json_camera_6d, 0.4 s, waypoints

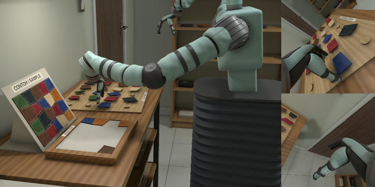R 140 -337 1758, 0 95 30, -81 -18 56, 81, tips 13 -10 103, 18 89 104, 3 90 105. L -174 20 1375, 0 95 30, -9 30 -95, 52, tips 12 4 104, 12 -83 106, 5 -36 62. Base. Camera 486, 0 -95 -30
{"right": {"position": [0.140, -0.337, 1.758], "rotation": [-0.592, 0.241, -0.769, -0.806, -0.180, 0.564], "gripper": 0.081, "thumb": [0.013, -0.010, 0.103], "index": [0.018, 0.089, 0.104], "middle": [0.003, 0.090, 0.105]}, "left": {"position": [-0.174, 0.020, 1.375], "rotation": [0.996, 0.029, -0.081, -0.086, 0.303, -0.949], "gripper": 0.052, "thumb": [0.012, 0.004, 0.104], "index": [0.012, -0.083, 0.106], "middle": [0.005, -0.036, 0.062]}, "base": [0.000, 0.000, 0.000]}

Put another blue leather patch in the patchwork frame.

{"right": {"position": [0.140, -0.337, 1.758], "rotation": [-0.592, 0.240, -0.769, -0.806, -0.180, 0.564], "gripper": 0.081, "thumb": [0.013, -0.010, 0.103], "index": [0.018, 0.089, 0.104], "middle": [0.003, 0.090, 0.105]}, "left": {"position": [-0.163, 0.040, 1.382], "rotation": [0.996, 0.029, -0.080, -0.085, 0.302, -0.949], "gripper": 0.044, "thumb": [0.012, -0.002, 0.105], "index": [0.012, -0.078, 0.106], "middle": [0.005, -0.036, 0.063]}, "base": [0.000, -0.001, -0.001]}
